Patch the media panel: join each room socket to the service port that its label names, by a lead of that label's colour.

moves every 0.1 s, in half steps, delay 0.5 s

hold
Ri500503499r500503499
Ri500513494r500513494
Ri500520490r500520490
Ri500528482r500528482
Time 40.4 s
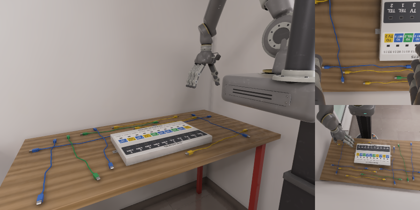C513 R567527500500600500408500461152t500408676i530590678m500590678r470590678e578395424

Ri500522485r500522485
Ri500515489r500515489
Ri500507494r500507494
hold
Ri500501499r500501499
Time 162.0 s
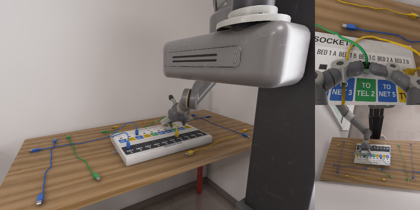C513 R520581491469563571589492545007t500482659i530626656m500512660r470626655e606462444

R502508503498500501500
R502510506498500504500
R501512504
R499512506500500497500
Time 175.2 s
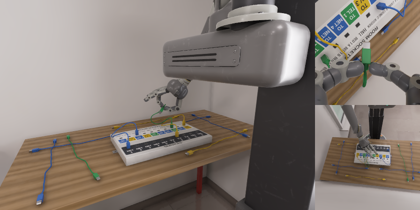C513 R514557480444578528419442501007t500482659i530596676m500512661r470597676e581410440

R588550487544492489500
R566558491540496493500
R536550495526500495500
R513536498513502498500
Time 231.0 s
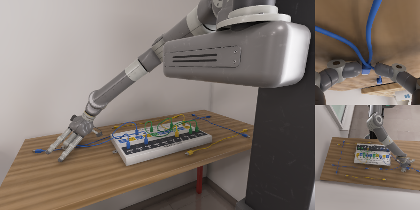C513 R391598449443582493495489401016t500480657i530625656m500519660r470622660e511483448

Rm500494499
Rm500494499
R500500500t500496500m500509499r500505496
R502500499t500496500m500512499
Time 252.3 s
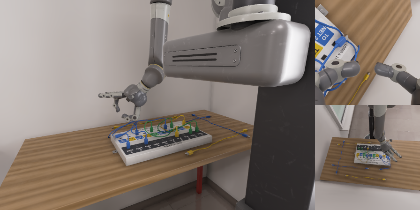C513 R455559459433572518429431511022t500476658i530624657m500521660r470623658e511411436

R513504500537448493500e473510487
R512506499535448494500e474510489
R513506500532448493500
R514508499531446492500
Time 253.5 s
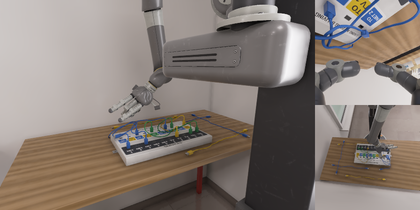C513 R463564459437577489493480402022t500476658i530624657m500521660r470623658e496419431

hold
R500502500500498500500
hold
hold
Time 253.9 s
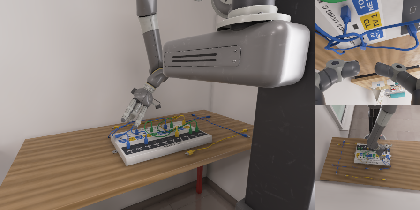C513 R464568458446581478521488403022t500476658i530624657m500521660r470623658e490425429

R480512497494502489500
R462524493492502479500
R455530493491502477500
R461528494491504477500
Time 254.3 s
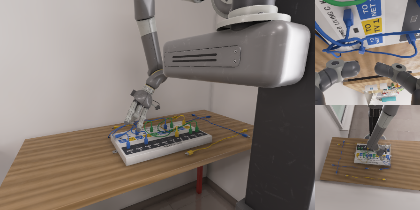C513 R465570458447582477525489404022t500476658i530624657m500521660r470623658e489426429

R469528495491504482500
R475528496494502485500
R482530496497500490500
R488530497498500494500
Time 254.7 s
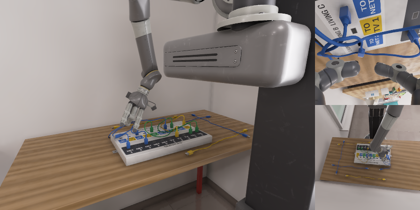C513 R457575457459587472521479405022t500476658i530624657m500521660r470623658e484430425

R494526499
R500522500
R503520500
R502518499
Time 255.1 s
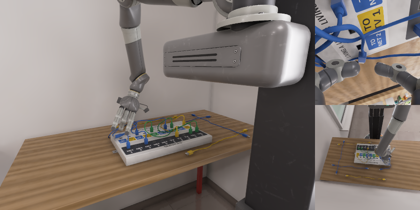C513 R453582456467589468518473405022t500476658i530624657m500521660r470623658e478438422

R500512500
Ri500497502
hold
hold
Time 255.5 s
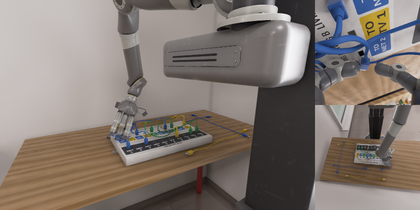C513 R453586456468589467517471406022t500476658i530626655m500521660r470623658e478442423

Ri500498501
Rt500503500i500501498m500497500r500501499
R499500498t500505500i500504497m500495500
R499498498m500495500
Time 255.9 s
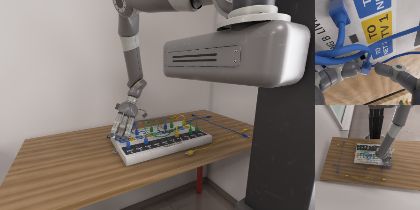C513 R453587456469589467517471406022t500476658i530625657m500521660r470623658e478444424

Rt500504500m500495500r500502498
Rt500504500m500495500
Rt500504497i500501499m500491495r500501499
Rt500511493i500498502m500480488r500498502
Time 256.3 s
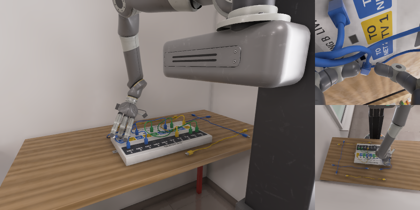C513 R452587456468589467517472406016t500479658i530621661m500518660r470623659e478443424

Rt500517489i500494505m500472480r500494505
Rt500517490i500491507m500472481r500492507
Ri500491507r500491507
R501500502i500493505r500493505
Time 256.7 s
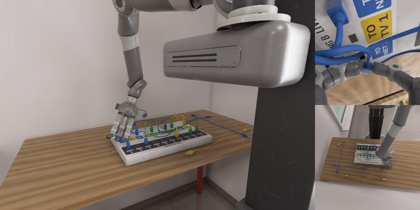C513 R452587456468589468517472406012t500481658i530622659m500516661r470622659e478443423

Ri500496503r500495503
hold
R500500500i500499501m500472481r500496503
Rr500493504
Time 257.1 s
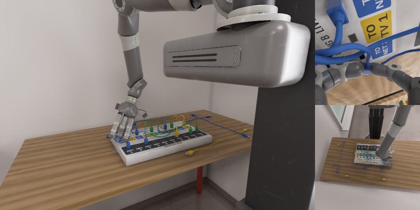C513 R452587456468589468517472405009t500483656i530612668m500515660r470613667e478443423

Rr500494503
Rr500500499
R500498500
R500494497
R500486497
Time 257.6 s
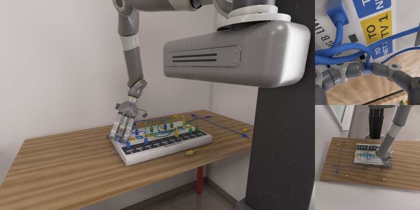C513 R453587456468589468517472405009t500483656i530609670m500515660r470608670e478443423

R499472498
R488452494500490500500
R470428487502474499500
R444428472502460503500
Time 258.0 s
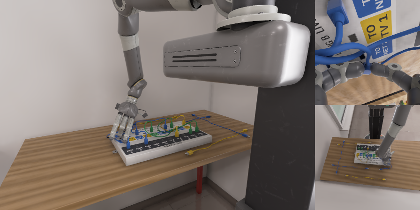C513 R452586456468589468517472405009t500483656i530609670m500515660r470601675e478442423

R418452453500450507500
R406482443500444510500
R402506438498442514500
R409530438495446521500e473564487
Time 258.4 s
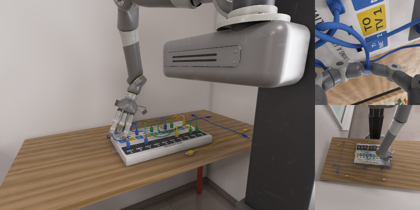C513 R451578455469589467522473406009t500483656i530608670m500515660r470601674e477435419

R420554442495450524500e479582498
R440570452494460522500
R463578470496472518500
R483570487498484514500
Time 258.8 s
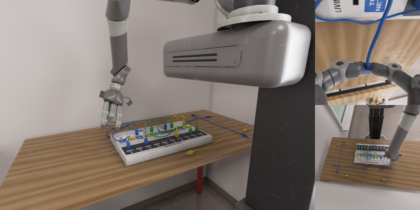C513 R433570445479588458558476422009t500483656i530608670m500515660r470601674e472436412

R495548496499494508500
R499526498
R499510498
hold
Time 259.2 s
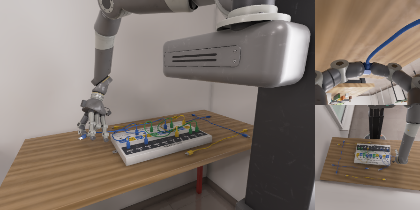C513 R417584432483583447585485450009t500483656i530608670m500515660r470601674e469456413

hold
R501512502
R500522500
R500522500
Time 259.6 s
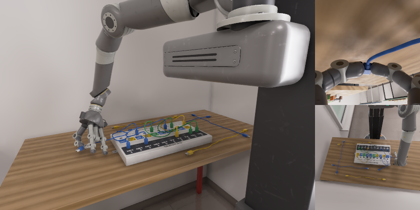C513 R416591432482582445587488453009t500483656i530608670m500515660r470601674e469463415

R498516504
R500514503
R501510502
R501508502
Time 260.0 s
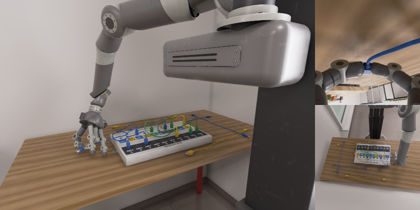C513 R416594432481582446587488452009t500483656i530608670m500515660r470601674e470465415

hold
hold
hold
Rt500508496i500499501m500484492r500503498
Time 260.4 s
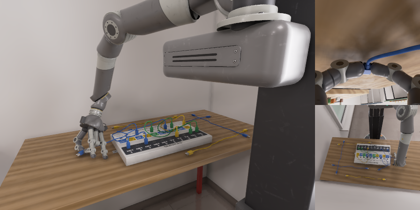C513 R416596432482582445587488452009t500483656i530609669m500515660r470601674e470469416

Rt500500499i500501500m500499500r500501500
Rt500498500m500501500
Rt500497500m500502500
Rt500496500i500499501m500503499
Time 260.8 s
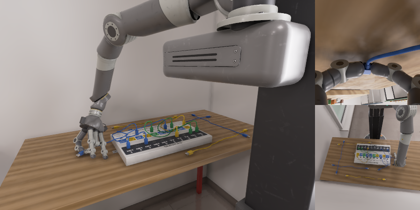C513 R416597432482582445587487452009t500483656i530610669m500515660r470601674e470469416

Rt500495501i500502499m500505499r500507496
Rt500495501i500506496m500505499r500513491
Ri500506495r500511492
Ri500515487m500501500r500510493
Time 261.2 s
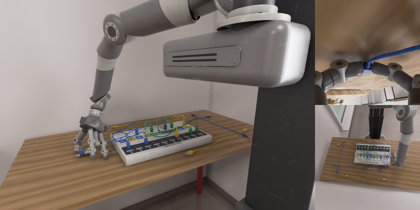C513 R416597432482582445587487452013t500481657i530611668m500517661r470602674e470469416

Rt500500501i500512489r500512491
Ri500512489m500499500r500510491
R500498500i500503497r500507494
Rt500501500i500500501r500505496
